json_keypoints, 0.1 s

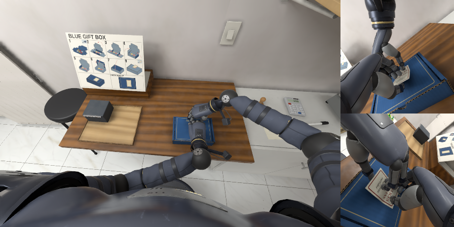R 473 -94 930, 0 0 -100, -7 100 0, 14, tips 15 32 125, 21 61 126, 4 61 125, -13 62 122, -28 64 109. L 418 -101 942, 41 0 -91, -91 0 -41, 18, tips 15 -29 124, 21 -62 125, 4 -62 125, -13 -62 122, -28 -65 110. Base. Head 7 57. Camera 117 8 1545, 54 6 -84, 11 -99 0
{"right": {"points": [472.2, -93.9, 1050.0, 473.9, -111.1, 930.0, 471.6, -76.7, 930.0], "thumb": [15.3, 31.7, 124.6], "index": [21.0, 61.5, 125.5], "middle": [4.1, 60.8, 125.1], "ring": [-12.6, 62.1, 121.7], "little": [-27.6, 64.0, 109.2]}, "left": {"points": [368.2, -100.7, 1051.8, 400.1, -100.8, 934.6, 434.9, -100.8, 950.3], "thumb": [14.9, -28.7, 123.8], "index": [21.2, -61.7, 125.0], "middle": [4.2, -62.2, 125.2], "ring": [-12.6, -62.3, 121.7], "little": [-27.5, -64.6, 109.5]}, "base": [0.0, 0.0, 0.000], "head": [0.115, 0.997]}

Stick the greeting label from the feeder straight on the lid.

{"right": {"points": [472.0, -94.8, 1040.4, 472.9, -112.8, 920.4, 470.6, -77.6, 920.3], "thumb": [14.3, 34.7, 123.6], "index": [21.0, 64.3, 126.3], "middle": [4.0, 64.5, 127.1], "ring": [-12.6, 61.8, 121.7], "little": [-27.9, 63.8, 109.0]}, "left": {"points": [366.9, -101.0, 1052.5, 396.6, -101.3, 934.6, 432.1, -101.3, 949.8], "thumb": [14.9, -28.8, 124.8], "middle": [4.3, -61.5, 125.4], "ring": [-12.8, -62.1, 121.7], "little": [-27.5, -64.7, 109.5]}, "head": [0.113, 0.995]}
